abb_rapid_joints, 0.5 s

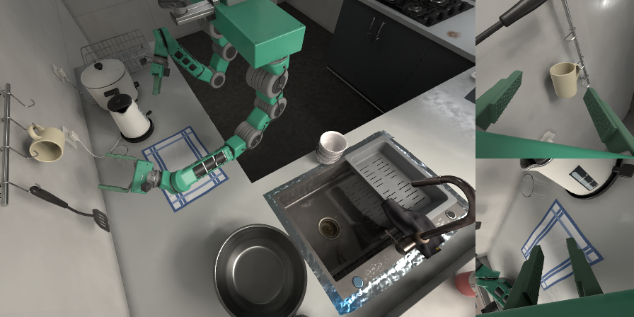R joints -9 -18 40 129 78 -150 -69, 387 -113 243, 53 34 -77, -31 -77 -55, 34. L joints 15 -12 54 63 134 -46 123, 648 276 343, 78 -35 52, -61 -61 50, 96. Torso joints 356. Base. Camera 401 816 975, -21 -48 -85, -88 48 -6
T_ROB_R: MoveAbsJ [-9.0,-17.6,39.9,128.9,77.9,-150.0,-69.2], vmax, fine, tool0;
T_ROB_R: g_MoveTo 34.5;
T_ROB_L: MoveAbsJ [15.2,-11.7,53.9,62.9,133.6,-46.2,122.9], vmax, fine, tool0;
T_ROB_L: g_MoveTo 96.0;
Set_torso [356.1];
Set_base [0.0,0.0,0.0];

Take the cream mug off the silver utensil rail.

T_ROB_R: MoveAbsJ [-8.3,-15.7,36.2,132.0,77.4,-150.6,-88.2], vmax, fine, tool0;
T_ROB_L: MoveAbsJ [16.5,4.3,51.4,47.3,133.7,-65.2,154.4], vmax, fine, tool0;
Set_torso [358.6];
